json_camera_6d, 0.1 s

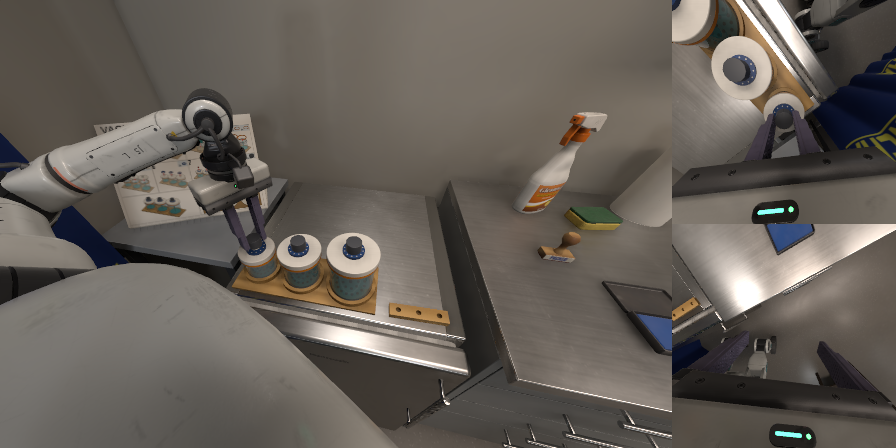R 442 191 138, 0 74 67, 69 49 -54, 128. L -186 33 502, 0 74 67, -68 49 -55, 32. Base. Head 40 42. Camera 479, 0 -74 -67
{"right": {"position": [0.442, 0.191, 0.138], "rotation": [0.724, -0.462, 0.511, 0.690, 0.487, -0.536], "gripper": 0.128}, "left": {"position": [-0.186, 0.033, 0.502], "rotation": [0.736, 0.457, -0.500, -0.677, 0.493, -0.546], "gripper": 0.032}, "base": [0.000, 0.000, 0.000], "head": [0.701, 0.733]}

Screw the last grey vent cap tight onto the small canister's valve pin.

{"right": {"position": [0.442, 0.191, 0.138], "rotation": [0.724, -0.462, 0.511, 0.689, 0.487, -0.536], "gripper": 0.128}, "left": {"position": [-0.186, 0.034, 0.503], "rotation": [0.413, 0.610, -0.676, -0.911, 0.275, -0.308], "gripper": 0.022}, "base": [0.000, 0.000, 0.000], "head": [0.699, 0.733]}
